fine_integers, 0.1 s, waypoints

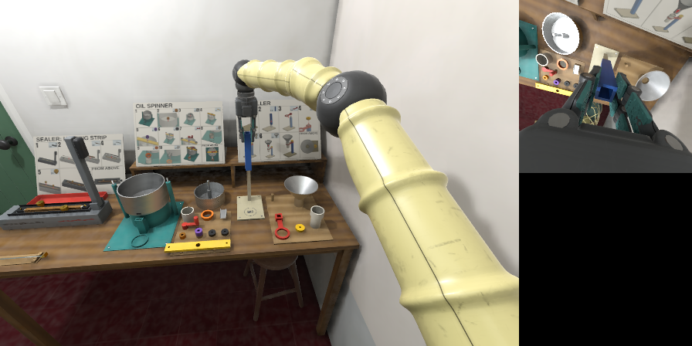R 966 61 334, 0 -1 -100, 12 -99 1, 25. Camera 140 1 666, 85 1 -52, 1 -100 0
96620,6144,33370,31309,1865,-27,2539

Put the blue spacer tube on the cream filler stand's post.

96559,6160,27812,31336,1647,-41,28
